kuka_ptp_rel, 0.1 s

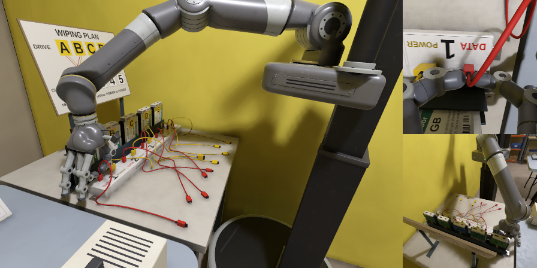R joints -32 81 31 58 -55 63 -61, 510 498 60, -7 -3 -100, -32 95 -1, 7, tips 0 -18 159, 30 95 176, 0 13 160, -30 94 176. Torso joints 864. Base. Camera -54 755 454, 52 -76 -39, -80 -59 8

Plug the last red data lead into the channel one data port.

PTP_REL {A1 0.07, A2 -0.47, A3 0.04, A4 0.39, A5 0.05, A6 0.09, A7 0.06}
GRIP(0.0)
